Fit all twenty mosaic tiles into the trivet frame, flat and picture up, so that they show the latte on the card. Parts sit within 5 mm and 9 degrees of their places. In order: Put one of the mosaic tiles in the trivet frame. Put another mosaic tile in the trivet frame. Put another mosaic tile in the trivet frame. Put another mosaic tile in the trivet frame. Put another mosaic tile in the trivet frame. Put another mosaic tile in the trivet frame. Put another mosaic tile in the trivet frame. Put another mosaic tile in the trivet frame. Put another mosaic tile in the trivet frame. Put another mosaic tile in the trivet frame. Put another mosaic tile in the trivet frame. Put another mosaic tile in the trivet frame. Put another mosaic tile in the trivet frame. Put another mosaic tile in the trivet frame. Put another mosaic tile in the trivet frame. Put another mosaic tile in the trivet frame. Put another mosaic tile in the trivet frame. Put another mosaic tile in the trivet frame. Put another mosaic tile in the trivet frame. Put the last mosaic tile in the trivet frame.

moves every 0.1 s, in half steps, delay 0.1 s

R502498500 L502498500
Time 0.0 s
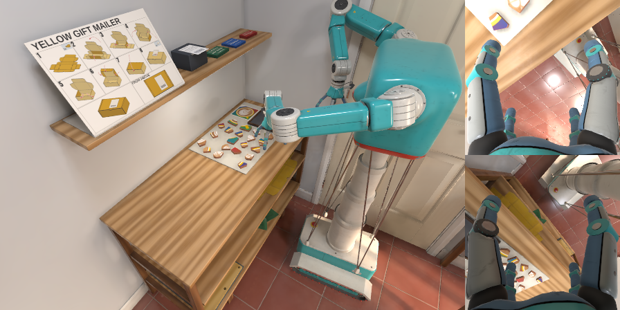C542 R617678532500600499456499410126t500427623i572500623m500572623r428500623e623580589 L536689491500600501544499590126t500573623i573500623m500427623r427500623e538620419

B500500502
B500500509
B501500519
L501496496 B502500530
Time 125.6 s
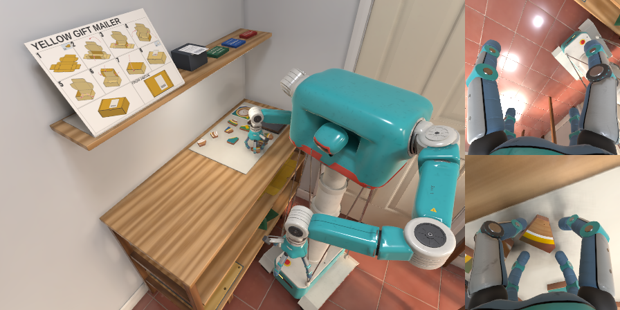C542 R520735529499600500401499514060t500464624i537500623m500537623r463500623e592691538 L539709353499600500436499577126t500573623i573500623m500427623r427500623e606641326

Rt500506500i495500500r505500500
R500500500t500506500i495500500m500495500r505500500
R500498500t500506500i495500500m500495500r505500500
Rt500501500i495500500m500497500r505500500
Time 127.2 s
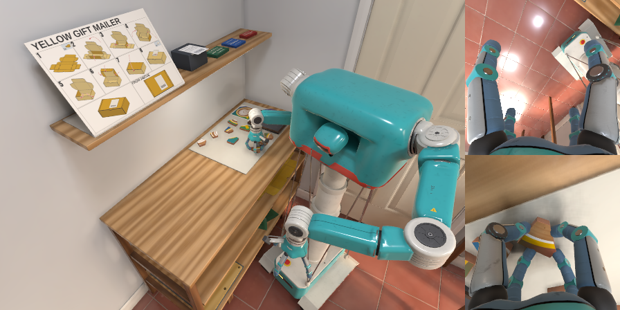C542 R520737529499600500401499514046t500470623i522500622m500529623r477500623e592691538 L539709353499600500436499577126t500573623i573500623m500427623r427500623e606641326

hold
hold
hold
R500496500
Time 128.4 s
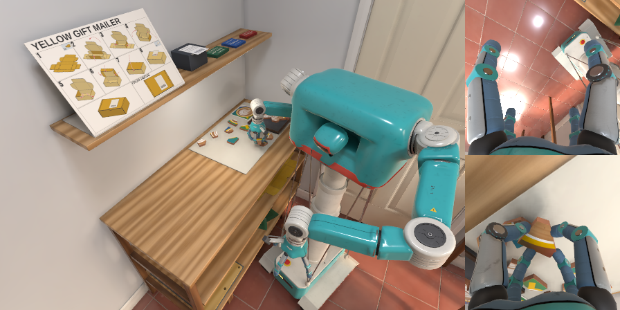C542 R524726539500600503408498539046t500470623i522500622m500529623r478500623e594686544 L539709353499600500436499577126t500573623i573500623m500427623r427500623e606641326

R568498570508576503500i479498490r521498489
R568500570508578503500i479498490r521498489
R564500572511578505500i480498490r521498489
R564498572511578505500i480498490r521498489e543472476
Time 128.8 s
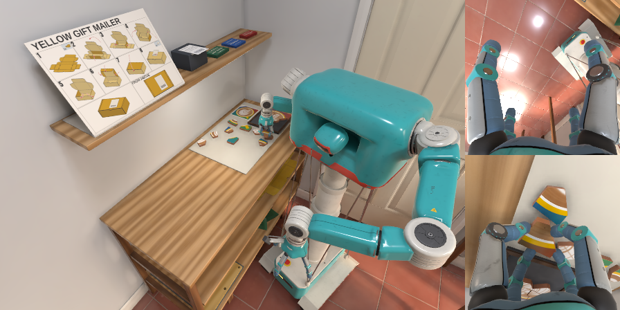C542 R538726554500600508445494583046t500470623i522500622m500529623r478500622e607682536 L539709353499600500436499577126t500573623i573500623m500427623r427500623e606641326

R562498574511576507500i480498490r521498489e547450508
R561498577513576508500i480498490r521498489e548436524
R561498577513576510500i480498490r521498489e544432524
R556498571511572511500i480498491r521498489e533440520
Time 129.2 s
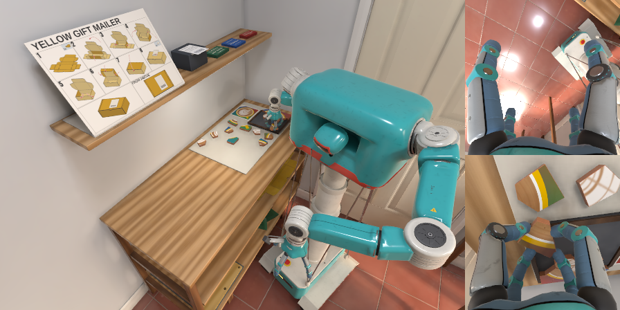C542 R552726571502599516499484599046t500470623i522500622m500529623r478500622e617673535 L539709353499600500436499577126t500573623i573500623m500427623r427500623e606641326

R537498548507546507500i480498491r521498489e517468508
R513498519503518504500i480498491r521498489e504490501
Ri479497490m499479492r521498489
Ri479497490m499479492r521497489
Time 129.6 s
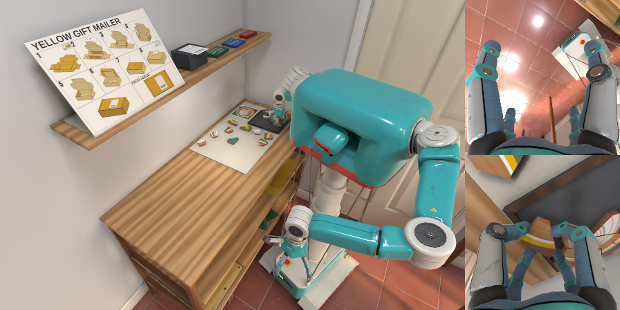C542 R558726579502598519528481594046t500470623i522500622m500529623r478500622e621665537 L539709353499600500436499577126t500573623i573500623m500427623r427500623e606641326

Ri479497490m499479492r521497489
Ri480497490m499478492r521497489
Ri480497490m499479492r521497489
Ri480497490m499479492r521497489
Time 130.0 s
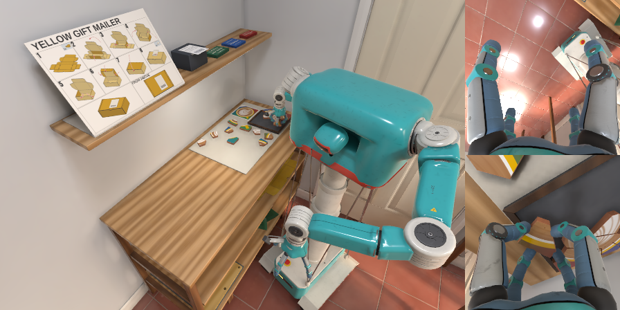C542 R558726579502598519527481594046t500470623i522500622m500529623r478500622e621665537 L539709353499600500436499577126t500573623i573500623m500427623r427500623e606641326

R500498498i480497490m499479492r521497489
Ri480497490m499479492r521497489
Ri480497491m499479492r521497489
Ri480497491m499479492r521497489
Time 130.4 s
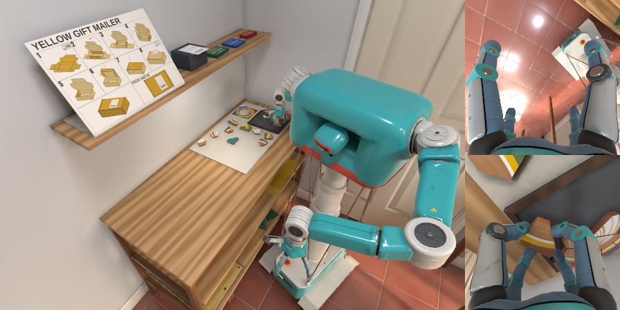C542 R558726579502598519527481594046t500470623i522500622m500529623r478500622e621665537 L539709353499600500436499577126t500573623i573500623m500427623r427500623e606641326

Ri480497491m499479492r521497489
Ri480496490m499479492r521496489
Rt500518493i480496490m499479492r521496489
Ri480496491m499479492r521496489
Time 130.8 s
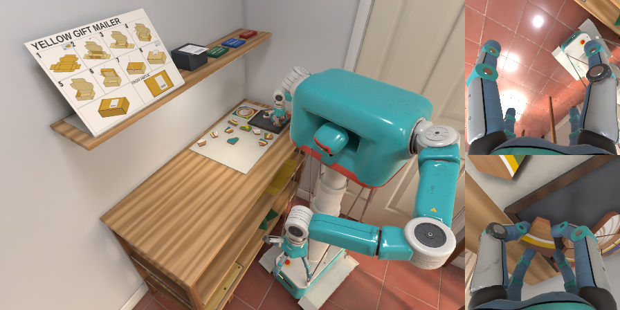C542 R558726579502598519527481594046t500470623i523500622m500529623r478500622e621665537 L539709353499600500436499577126t500573623i573500623m500427623r427500623e606641326

R504498503500504500500i480496491m499479492r521496489
R505498505500506500500i480496491m499479492r521496489
Ri480496490m499479492r521496489
R500498502i480496490m499479492r521496489
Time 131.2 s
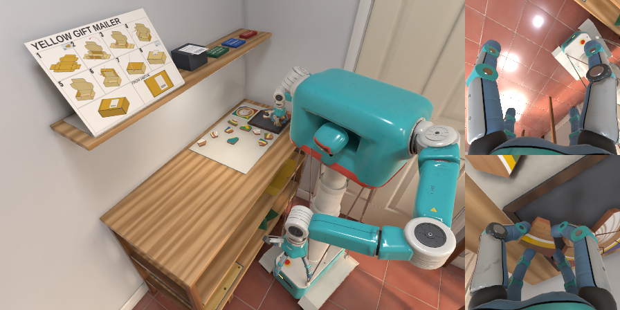C542 R558726579503598519530481594046t500470623i523500623m500529623r478500622e621665537 L539709353499600500436499577126t500573623i573500623m500427623r427500623e606641326

Ri480496491m499479492r521496489
Ri480496491m499479492r521496489
Ri480496491m499479492r521496489
Ri480496491r521496489
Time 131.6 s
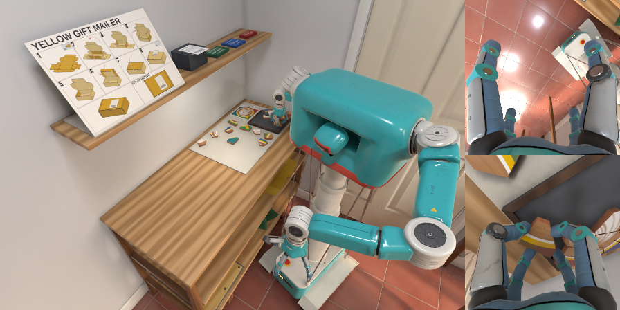C542 R558726579503598519530481594046t500470623i523500623m500529623r478500622e621665537 L539709353499600500436499577126t500573623i573500623m500427623r427500623e606641326

Ri480496491r521496489
Ri480496491r521496489
Ri480496491m499479493r521496489
Ri480496491m499480493r521496489
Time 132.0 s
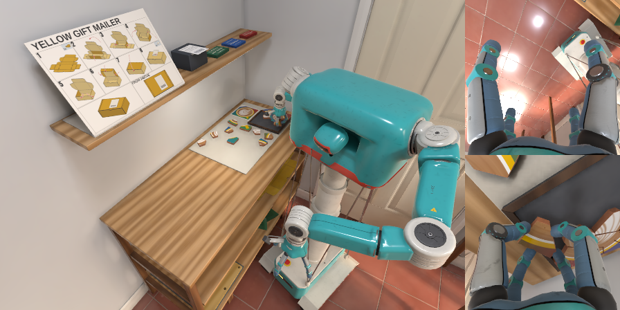C542 R558726579503598519530481594046t500470623i523500623m500529623r478500622e621665537 L539709353499600500436499577126t500573623i573500623m500427623r427500623e606641326

Ri480496491r521496489
Ri480496490m499479492r522496488
Ri480496490m499479492r522496488
R500494500i480496491r521496489 L500494500
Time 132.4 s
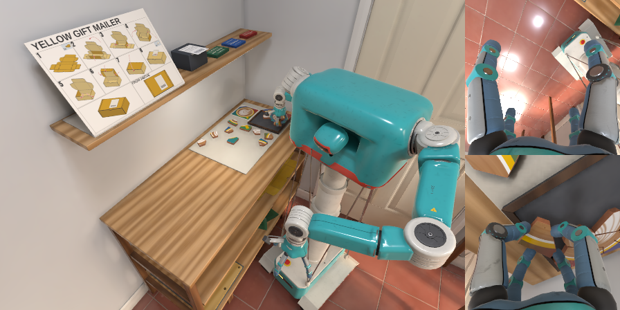C542 R558726579503598519530481594046t500470623i523500623m500529623r478500622e621665537 L539709353499600500436499577126t500573623i573500623m500427623r427500623e606641326

R500482500i480495490m499480492r521496489e500486498 L500482500e500486500
R500466500i480495491r521496489e500468498 L500464500e500468500
R502452500i480495491m499480493r521496489e502456500 L500452500e500456500
R502444500i480495491m499480493r521495489e502454502 L502446502e500454498
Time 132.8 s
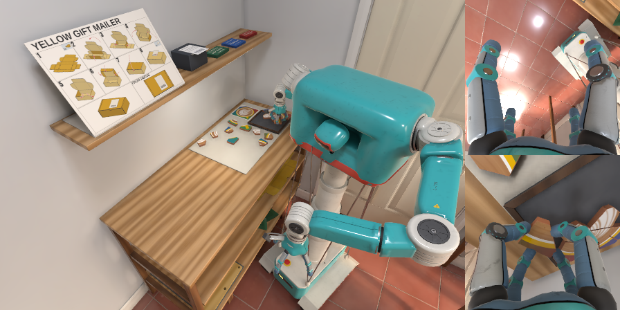C542 R558721579503598519530481594046t500470623i523500623m500529623r478500622e621662537 L539704353499600500436499577126t500573623i573500623m500427623r427500623e606638326

R500450502i480495491m499480493r521495489e502456502 L502450500e500456500
R500454502i480495491m499480493r521495489e500456502 L500452500e500458500
R500458500i480495491m499480493r521495489e500458500 L500456500e500460500
R500456500i480495491m499480493r521495489e500458498 L500456502e500460500
